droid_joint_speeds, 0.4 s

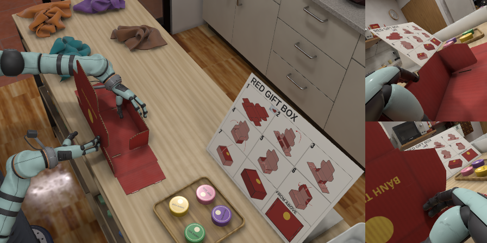R joints 4 8 -32 131 -18 -64 131, 455 -71 945, 72 64 -27, 67 -74 1, 62, tips 13 2 104, 19 78 105, 3 76 105. L joints 67 24 -47 48 124 -52 -29, 635 2 879, -6 -48 -88, -58 73 -36, 75, tips 14 2 104, 17 -81 106, 4 -90 105. Torso joints 235. Base. Camera 306 -921 1897, 34 59 -74, 87 -50 0

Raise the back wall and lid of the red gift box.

[-0.23, 0.28, 0.15, -0.23, -0.42, 0.49, 0.22, 0.22, 0.000, 0.000, 0.000, 0.000, 0.000, 0.000, 0.000, 0.000, 0.000, 0.00, 0.00, 0.00, -0.01, 0.00, 0.00, -0.01, 0.06, -0.004, -0.001, -0.002, 0.000, 0.000, 0.000, 0.000, 0.000, 0.000, 0.001, 0.000, 0.000, 0.000]
